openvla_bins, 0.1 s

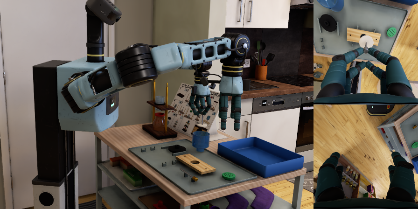R 213 45 1107, -3 97 23, 11 -23 97, 112, tips 19 -66 131, 19 66 131, -19 66 131, -19 -66 131. L 193 35 1673, -2 97 23, 63 19 -75, 6, tips 19 11 130, 19 -11 131, -19 -6 128, -19 6 129. Base. Camera 1509, 3 -97 -23

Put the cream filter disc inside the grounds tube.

128 127 130 127 128 128 255 128 128 128 128 128 128 128 128 128 128 128 128 128 128 130 127 128 128 0 128 128 128 128 128 128 128 128 128 128 128 128 117 141 134
